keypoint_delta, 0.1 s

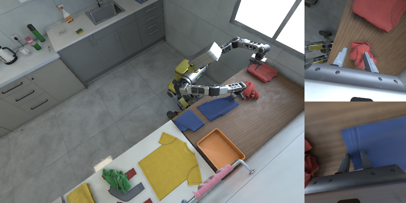R 600 1329 737, -9 99 -7, -83 -11 -55, 31. L 785 1142 966, 0 100 -1, 74 -1 -67, 51. Base. Camera 1345, -12 86 50, 99 14 0

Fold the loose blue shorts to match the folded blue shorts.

R498503498495499499506501507 L500500500 B500500500
